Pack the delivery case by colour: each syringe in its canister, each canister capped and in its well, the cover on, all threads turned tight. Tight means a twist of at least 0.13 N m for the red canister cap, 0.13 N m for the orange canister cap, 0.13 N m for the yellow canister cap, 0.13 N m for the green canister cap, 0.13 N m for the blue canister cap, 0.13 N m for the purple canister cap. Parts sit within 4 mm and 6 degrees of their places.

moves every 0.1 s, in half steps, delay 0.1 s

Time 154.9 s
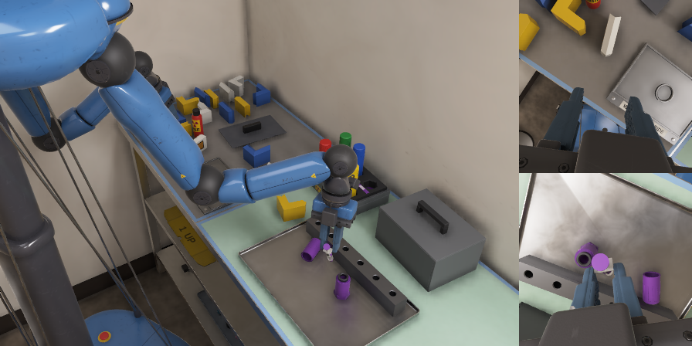C538 R538736476490597476409501542020e465696494 L423724609519594529583500444050e347707563

R532510488456488518500
R515522489472492513500
R504518493486494507500
hold
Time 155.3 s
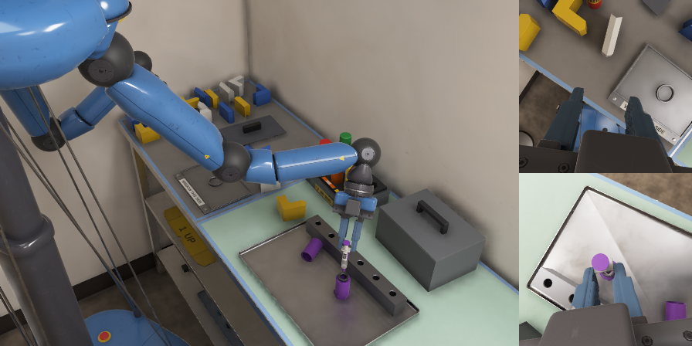C538 R546736474480581444406499534020e478687500 L422724609519594529583500445050e347707563

hold
hold
hold
R498512500
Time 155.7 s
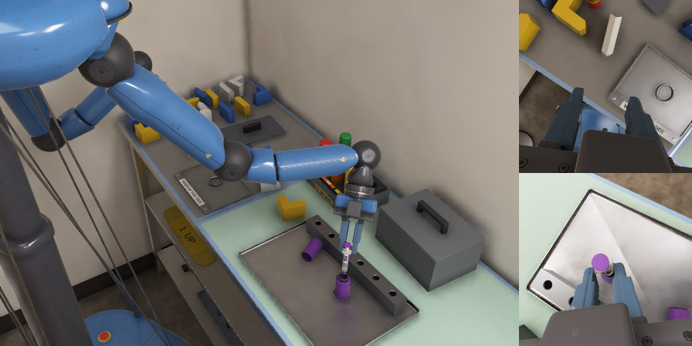C538 R546737474480580443405500532020e478687501 L422724609519594529583500445050e347707563

R496526499
R496534499
R498540500
R500548500
